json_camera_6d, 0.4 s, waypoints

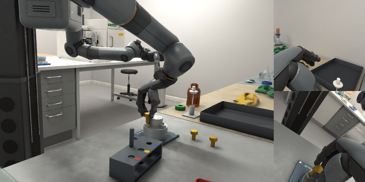R 38 76 801, -4 97 22, -68 -19 71, 16, tips 17 31 123, 25 63 124, 6 64 124, -14 43 56. L 159 -115 1130, 43 77 -47, -90 35 -25, 96, tips 17 13 122, 29 -106 123, 6 -107 125, -18 -107 121. Base. Camera 337, 4 -98 -21
{"right": {"position": [0.038, 0.076, 0.801], "rotation": [-0.734, 0.124, -0.668, -0.679, -0.186, 0.711], "gripper": 0.016, "thumb": [0.017, 0.031, 0.123], "index": [0.025, 0.063, 0.124], "middle": [0.006, 0.064, 0.124], "ring": [-0.014, 0.043, 0.056]}, "left": {"position": [0.159, -0.115, 1.130], "rotation": [0.025, -0.531, -0.847, -0.904, 0.350, -0.247], "gripper": 0.096, "thumb": [0.017, 0.013, 0.122], "index": [0.029, -0.106, 0.123], "middle": [0.006, -0.107, 0.125], "ring": [-0.018, -0.107, 0.121]}, "base": [0.000, 0.000, 0.000]}

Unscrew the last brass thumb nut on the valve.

{"right": {"position": [0.039, 0.076, 0.802], "rotation": [0.075, 0.211, -0.975, -0.996, -0.020, -0.081], "gripper": 0.001, "thumb": [0.018, 0.046, 0.118], "index": [0.024, 0.056, 0.122], "middle": [0.006, 0.057, 0.121], "ring": [-0.013, 0.043, 0.056]}, "left": {"position": [0.158, -0.115, 1.131], "rotation": [0.024, -0.532, -0.846, -0.904, 0.351, -0.246], "gripper": 0.096, "thumb": [0.017, 0.013, 0.122], "index": [0.029, -0.106, 0.124], "middle": [0.006, -0.107, 0.125], "ring": [-0.018, -0.107, 0.121]}, "base": [0.000, 0.000, 0.001]}
